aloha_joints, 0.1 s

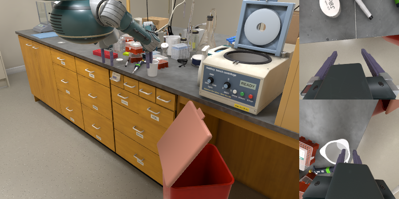R joints 51 9 -56 77 43 -98 128, 384 -47 986, 8 3 -100, -97 -23 -8, 24. L joints 29 52 -43 99 56 -89 33, 313 274 946, 0 0 -100, 0 -100 0, 80. Torso joints 707. Camera -631 -1027 1460, 64 62 -45, 69 -72 0
[0.506, 0.900, -0.750, 1.732, 0.983, -1.548, 0.575, 1.00, 0.889, 0.153, -0.984, 1.342, 0.753, -1.703, 2.226, 0.29, 0.707]

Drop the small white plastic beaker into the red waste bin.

[0.506, 0.900, -0.750, 1.732, 0.983, -1.548, 0.575, 1.00, 0.889, 0.154, -0.985, 1.343, 0.753, -1.703, 2.227, 0.00, 0.707]
